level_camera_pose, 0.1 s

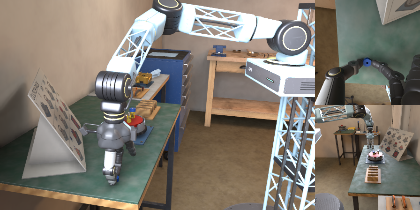R -115 479 808, 0 100 2, 14 -2 99, 22, tips 0 -24 176, 30 123 158, 0 21 178, -30 124 158. Base. Camera 1353, 1 30 95, 100 -3 0
R471620452500600502514498599022t500500500i500500500m500500500r500500500 B500500500

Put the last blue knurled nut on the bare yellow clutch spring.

R471619452500600503514497599006t500504499i500492506m500494498r500491508
